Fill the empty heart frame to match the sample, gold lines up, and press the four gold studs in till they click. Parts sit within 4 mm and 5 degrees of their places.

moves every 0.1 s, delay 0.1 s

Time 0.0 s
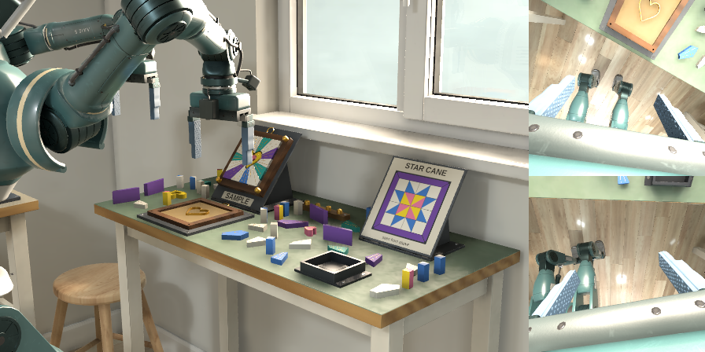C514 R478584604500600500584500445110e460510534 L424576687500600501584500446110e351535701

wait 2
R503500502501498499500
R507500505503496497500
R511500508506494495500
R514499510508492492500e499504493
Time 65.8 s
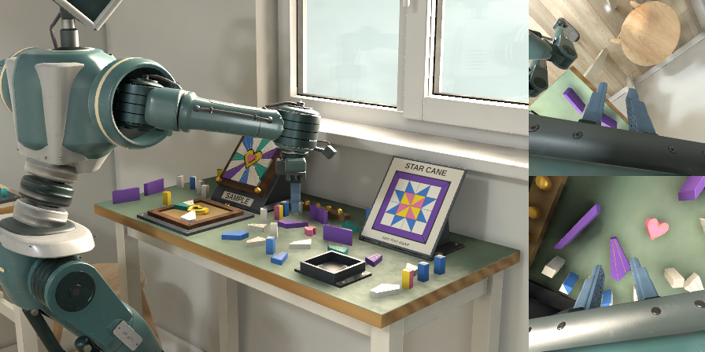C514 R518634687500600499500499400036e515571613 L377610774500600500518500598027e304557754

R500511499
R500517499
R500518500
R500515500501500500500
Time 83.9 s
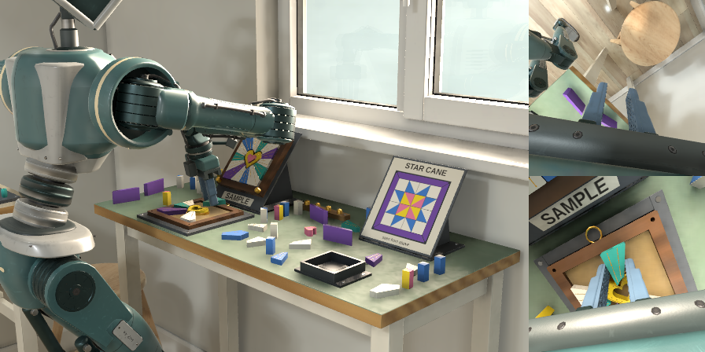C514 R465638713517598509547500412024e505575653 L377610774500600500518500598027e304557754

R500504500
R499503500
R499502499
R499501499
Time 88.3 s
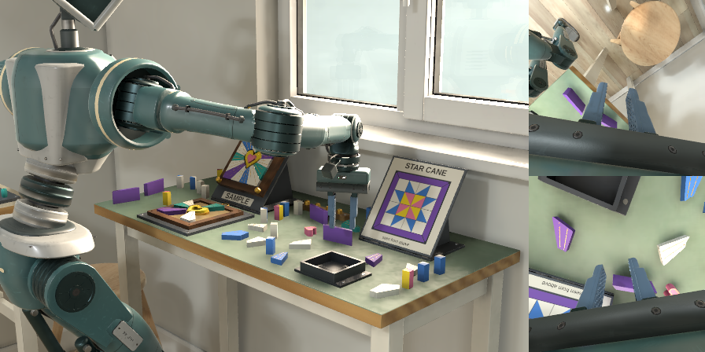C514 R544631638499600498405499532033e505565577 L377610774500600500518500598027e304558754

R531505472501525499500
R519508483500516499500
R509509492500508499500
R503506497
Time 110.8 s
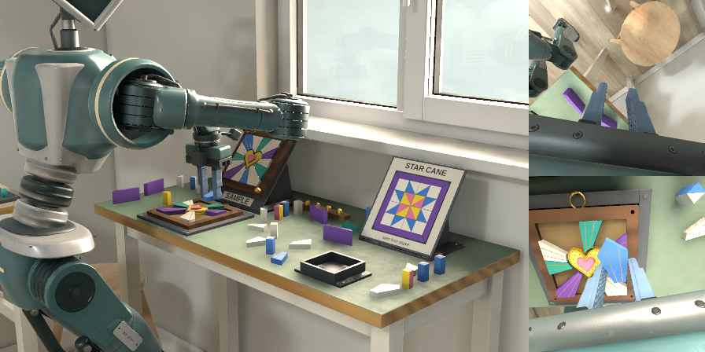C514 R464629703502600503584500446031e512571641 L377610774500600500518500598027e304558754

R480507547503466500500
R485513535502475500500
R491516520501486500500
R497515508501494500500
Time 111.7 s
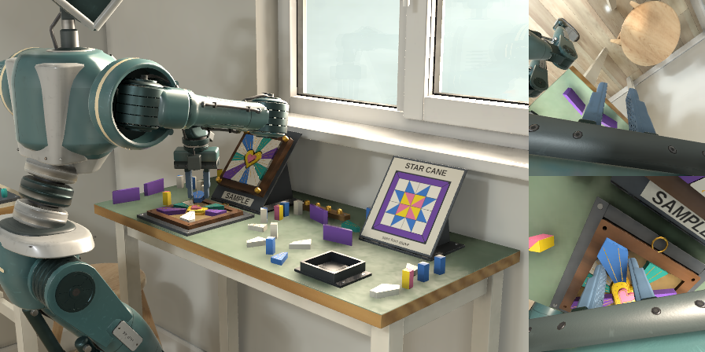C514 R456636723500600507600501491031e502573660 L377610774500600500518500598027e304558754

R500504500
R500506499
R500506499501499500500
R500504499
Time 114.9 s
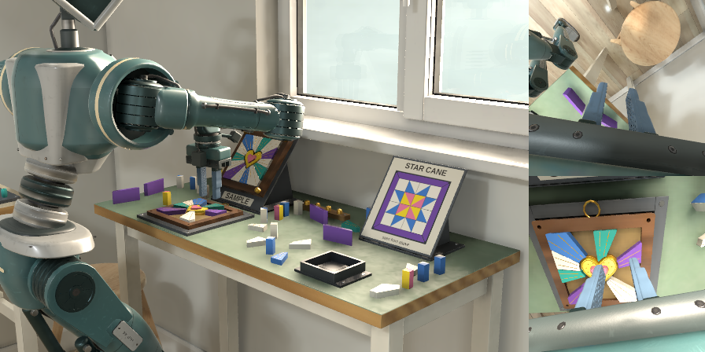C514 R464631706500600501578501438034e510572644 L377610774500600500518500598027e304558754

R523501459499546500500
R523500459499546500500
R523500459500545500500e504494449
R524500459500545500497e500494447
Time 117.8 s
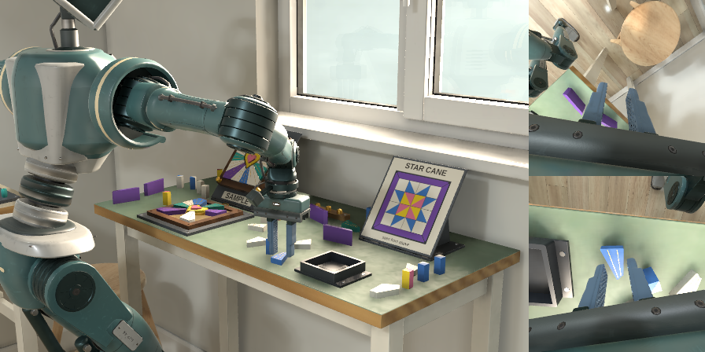C514 R508642629500600500413500549029e493559561 L377610774500600500518500598027e304557754

hold
hold
R500500500500500500496
hold
R500500500500500500496
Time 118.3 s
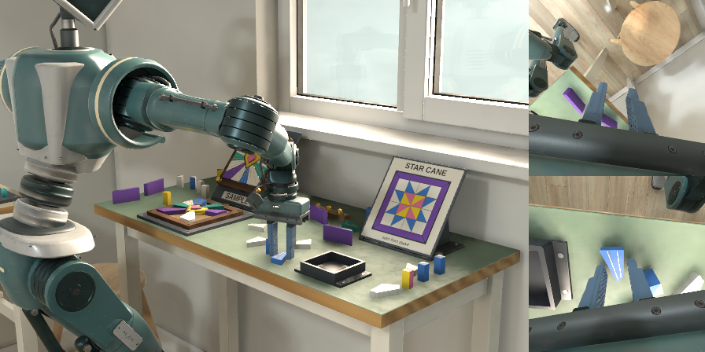C514 R508643629500600500413500549027e493559562 L377610774500600500518500598027e304557754

R500500500500500500496
R500500500500500500496
R500500500500500500496
hold
R500500500500500500496
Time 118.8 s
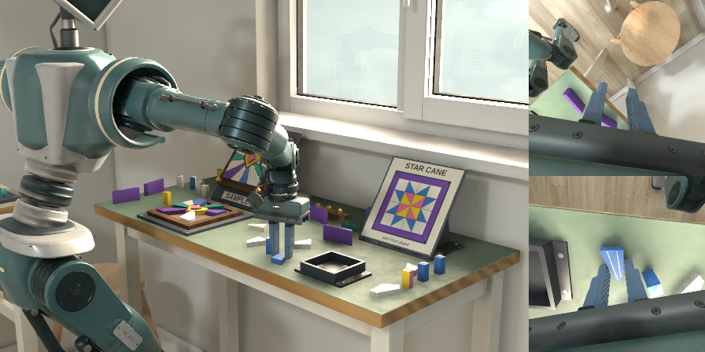C514 R508643629500600500413500549021e493559562 L377610774500600500518500598027e304557754

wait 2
R500493500
R500484500
R497476503
R493472508
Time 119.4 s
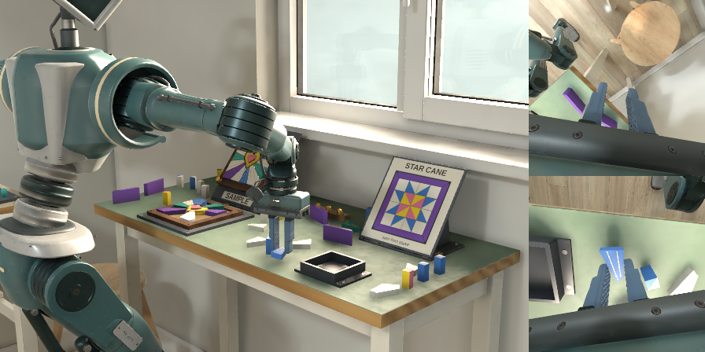C514 R508639629500600500413500549021e492559561 L377610774500600500518500598027e304557754

R484475519499501500500
R474482531499502500500
R464491541499502501500
R459497547499502501500e536519549
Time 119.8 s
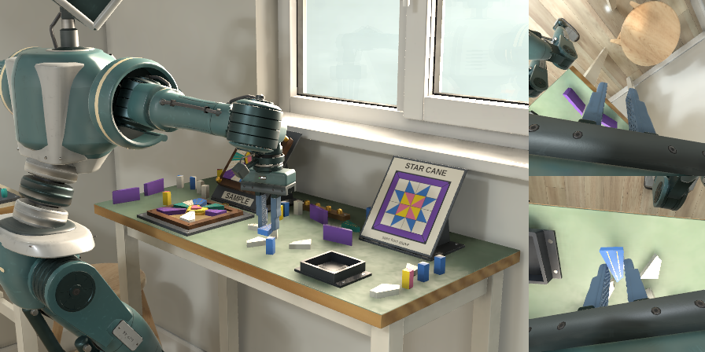C514 R501630637500600499414500550021e495560564 L377610774500600500518500598027e304557754

R457500549499503501500e536520562
R457500549499503500500e532518569
R456500549499503501500
R456500549499502501500
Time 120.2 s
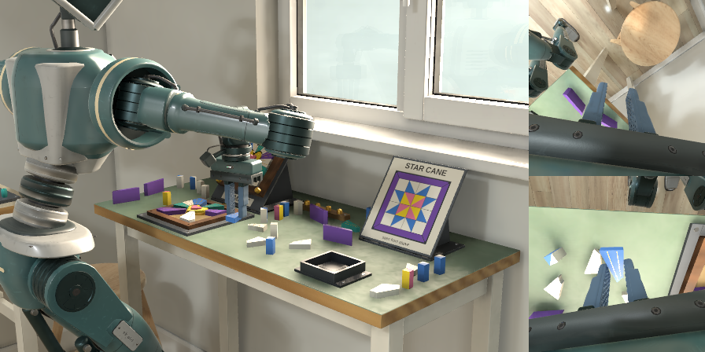C514 R483629658499600497415500553021e510569590 L377610774500600500518500598027e304557754

R456500549499502501500
R456500549499503501500
R456500549
R458501547500502501500e482507569
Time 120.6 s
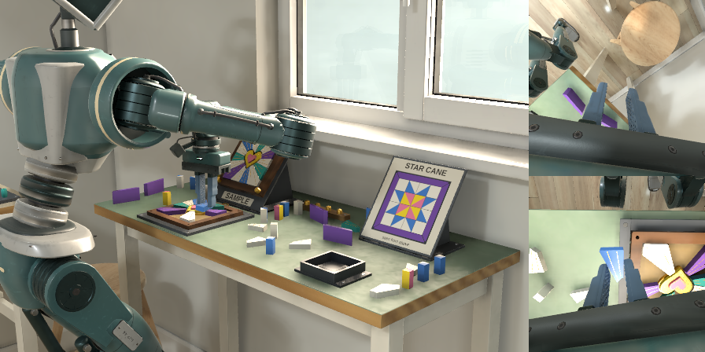C514 R462629682497600495418501557021e514577625 L377610774500600500518500598027e304557754

R465507540500502501500
R474512530500502501500
R485515517
R494514507
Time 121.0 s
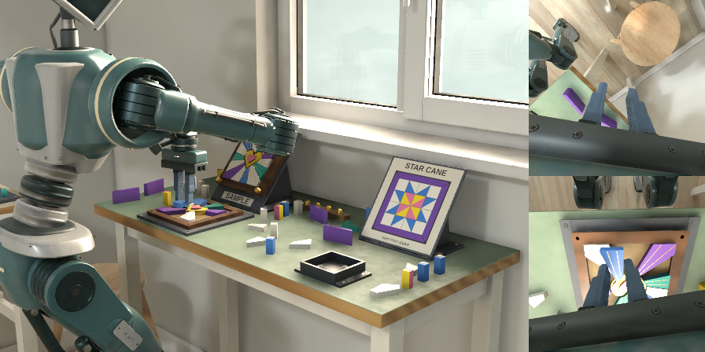C514 R448632698496600494419501559021e506581649 L377610774500600500518500598027e304557754

R498509502
hold
hold
R501500500
hold
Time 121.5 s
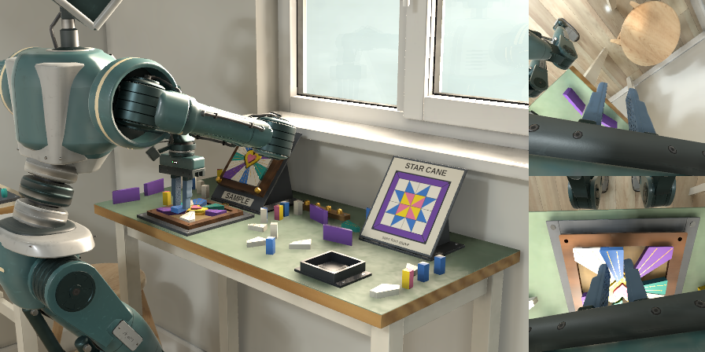C514 R447636699496600494419500559021e504583651 L377610774500600500518500598027e304557754

R501501500
R501502500501500500500
R500503499
R500504499
R500505500
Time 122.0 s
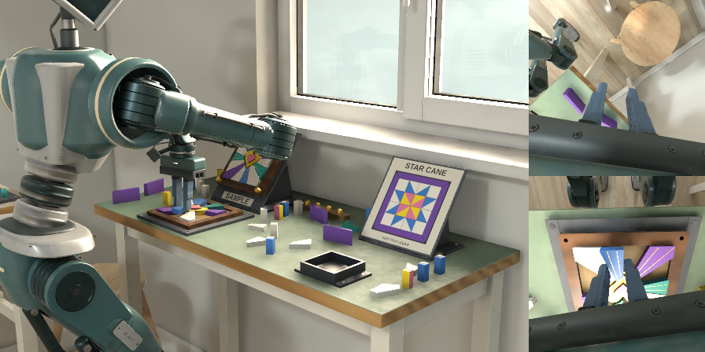C514 R448636699496600495419500559021e504583650 L377610774500600500518500598027e304557754

R500506501499500501500
R501504501
R502502502
R502501502
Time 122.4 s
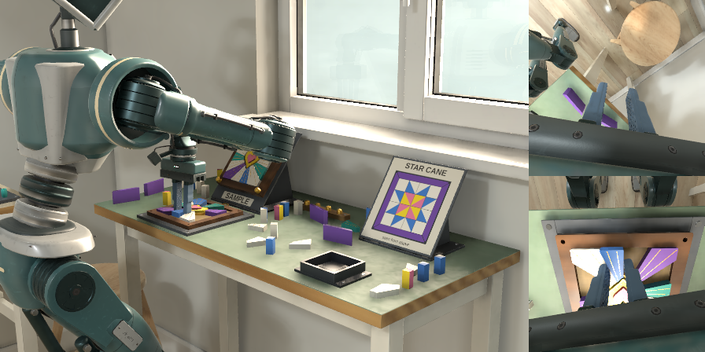C514 R448638699495600494419499559021e504584650 L377610774500600500518500598027e304557754

R502500502
R501500501502500499500
R501501501504500497500
R500501500505500497500
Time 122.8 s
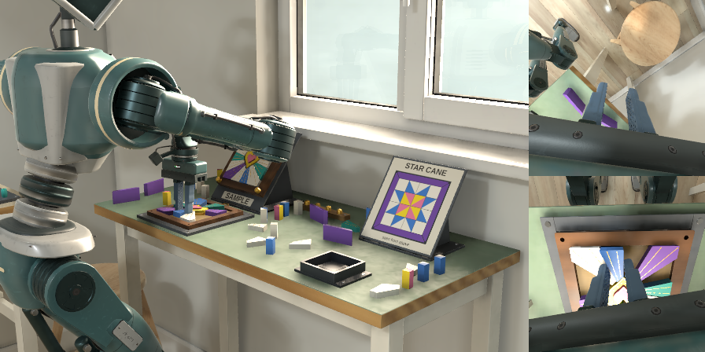C514 R448639699495600495419499559021e504584649 L377610774500600500518500598027e304557754

R500501500504500497500
hold
hold
R500500500500500500510
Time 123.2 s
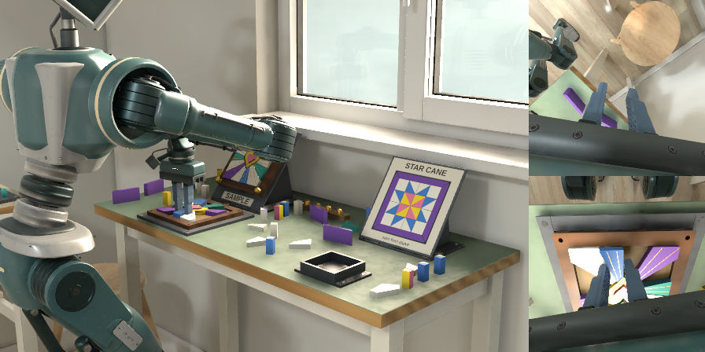C514 R448639699500600500419499559021e504584649 L377610774500600500518500598027e304557754

R500500500500500500505
hold
hold
hold
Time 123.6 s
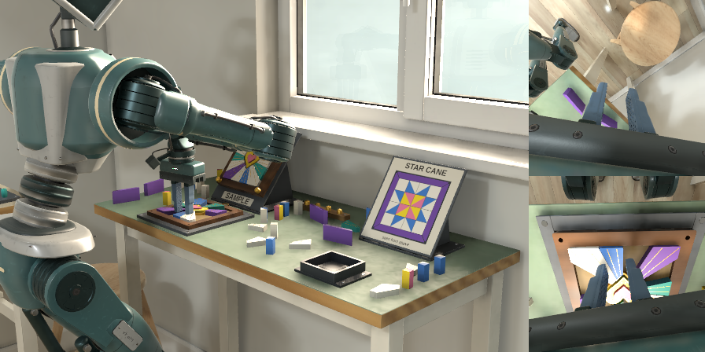C514 R449639699500600500419500559026e504584649 L377610774500600500518500598027e304557754

hold
R502494499500501500500
R507487499500504500500
R520482496500511500500
R534482493500518500506
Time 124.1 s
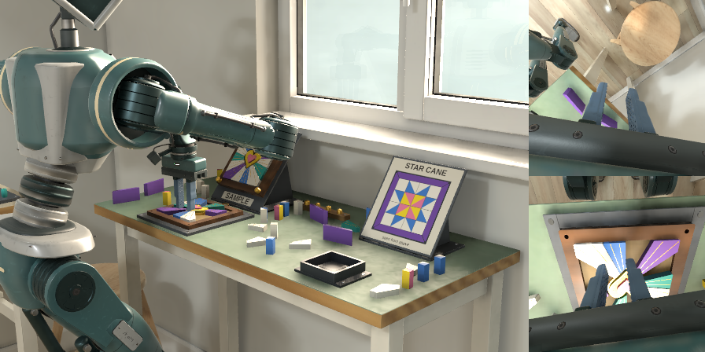C514 R450636699500600500421500561026e505583648 L377610774500600500518500598027e304557754

R549489491500526500500
R558496489500532500500
R562500488500534500500
R563500488500534500500
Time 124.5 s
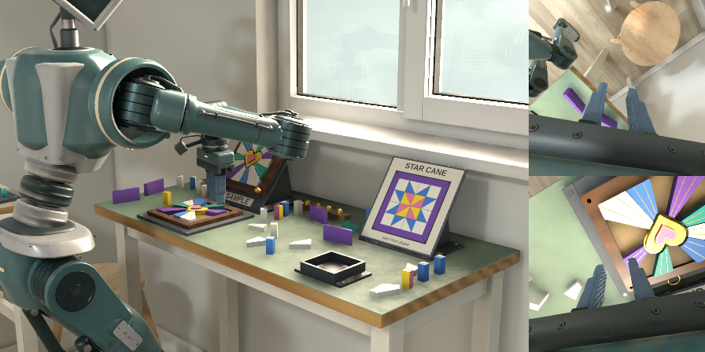C514 R473631694499600501454499589032e512579633 L377610774500600500518500598027e304557754

R564500488499534499500
R563500487499534499500
R563501487500534500500
R563501488500534500500e501492479
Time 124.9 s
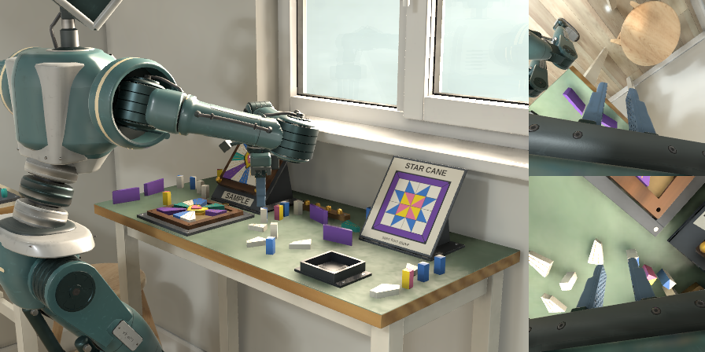C514 R497631689500600500497500600032e514576617 L377610774500600500518500598027e304557754

R563500488499534499500
R563499488499534499500
R564500488500534499500
R562501489500533499500
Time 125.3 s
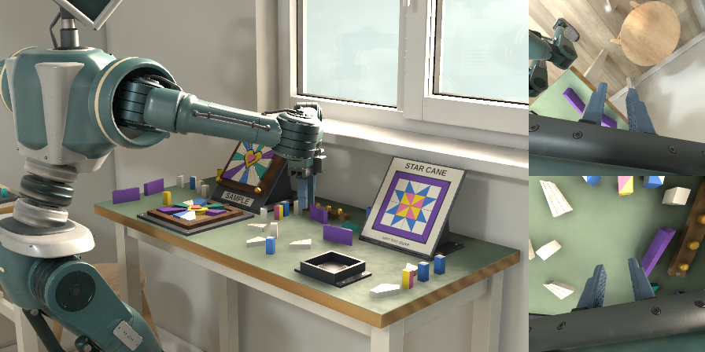C514 R528631683499600500553501585032e514574610 L377610774500600500518500598027e304557754

R553503490500529499500
R542505493500523499500
R527507496500515499500
R514508498500507499500
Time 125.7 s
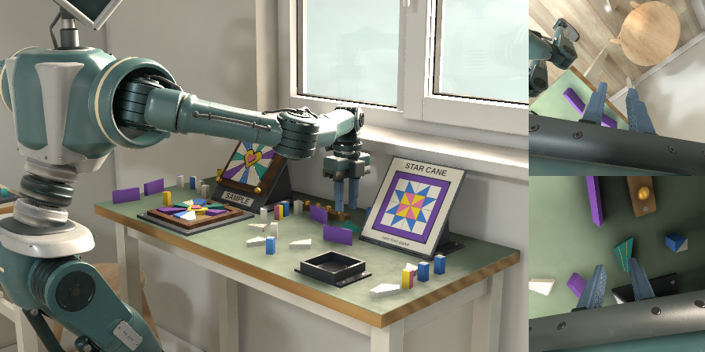C514 R549633678499600500582501557032e514574612 L377610774500600500518500598027e304557754

R505506500
R501503500
hold
R499500500500500500500
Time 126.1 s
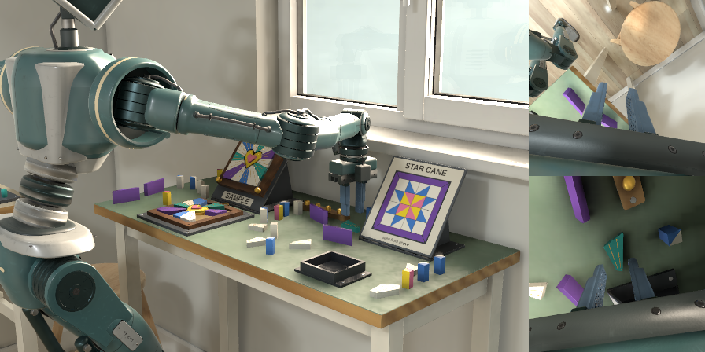C514 R551635678500600500584500554032e514575613 L377610774500600500518500598027e304557754

R500500500
R500504500
R500510500
R500515500
R500516500
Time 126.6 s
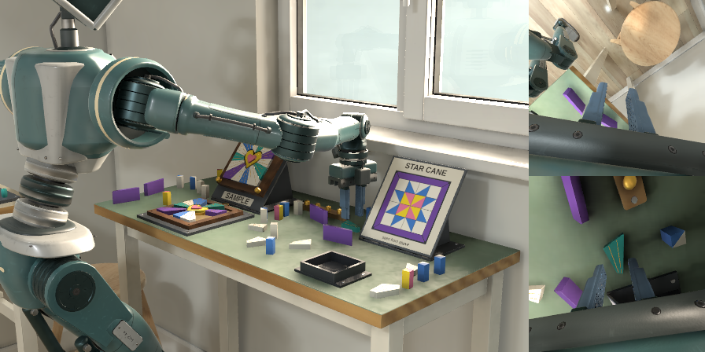C514 R551638678500600500584500554032e514575614 L377610774500600500518500598027e304557754

R500514500
R500509501
hold
R500501500
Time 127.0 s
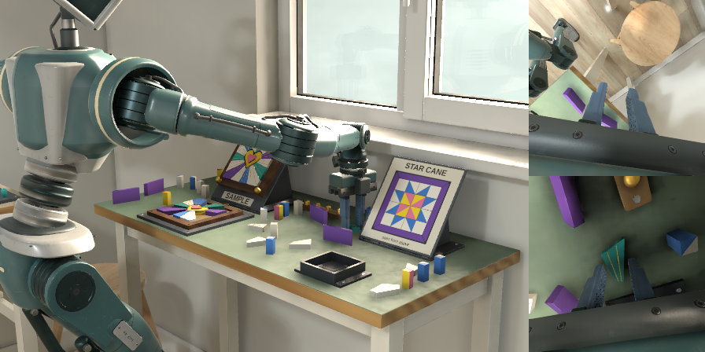C514 R551643678500600500584500554032e514578614 L377610774500600500518500598027e304557754

R500501500500500500496
hold
R500500500500500500496
hold
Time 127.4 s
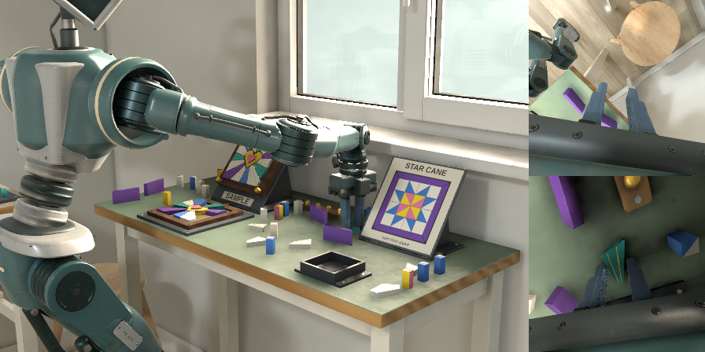C514 R551643678500600500584500554028e514578615 L377610774500600500518500598027e304557754

R500500500500500500496
R500500500
hold
R500500500500500500496
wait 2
R500493500
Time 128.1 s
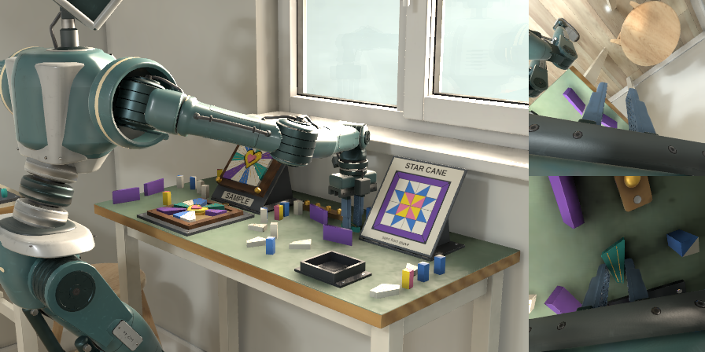C514 R551643678500600500584500554023e514578615 L377610774500600500518500598027e304557754

R499485500
R498477499500498500500
R494474497500494500500
R483476492500485500500
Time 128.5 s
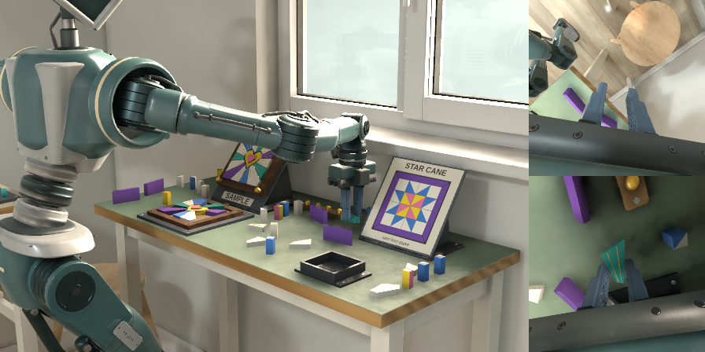C514 R551636678500600500583500556023e514576613 L377610774500600500518500598027e304557754

R472481489500475501500
R460489488500464501500
R451497489500457502500
R446501494500454502500
